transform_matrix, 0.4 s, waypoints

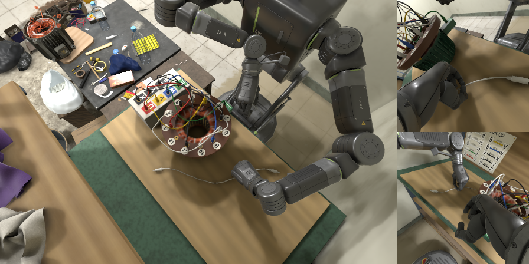R 304 153 153, -12 32 -94, 94 34 0, 14, tips 18 27 107, 17 67 108, 6 43 74, -10 40 66, -22 39 60. L 481 300 39, 0 0 -100, 25 97 0, 0, tips 18 -39 107, 19 -51 108, 7 -43 67, -10 -40 60, -21 -40 54. Base. Camera 687 294 832, -23 -29 -93, -74 67 -2
right matrix: -0.321 0.940 -0.117 0.304 0.883 0.341 0.321 0.153 0.342 0.000 -0.940 0.153; gripper: 0.014; thumb: 0.018 0.027 0.107; index: 0.017 0.067 0.108; middle: 0.006 0.043 0.074; ring: -0.010 0.040 0.066; little: -0.022 0.039 0.060
left matrix: -0.968 0.252 -0.003 0.481 0.252 0.968 -0.003 0.300 0.002 -0.003 -1.000 0.039; gripper: 0.000; thumb: 0.018 -0.039 0.107; index: 0.019 -0.051 0.108; middle: 0.007 -0.043 0.067; ring: -0.010 -0.040 0.060; little: -0.021 -0.040 0.054
base: 0.000 0.000 0.000

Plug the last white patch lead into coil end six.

right little: -0.021 0.039 0.060
left matrix: -0.968 0.252 -0.003 0.480 0.252 0.968 -0.002 0.301 0.003 -0.003 -1.000 0.050; thumb: 0.020 -0.057 0.095; index: 0.023 -0.035 0.095; middle: 0.007 -0.044 0.063; ring: -0.010 -0.042 0.056; little: -0.021 -0.041 0.052
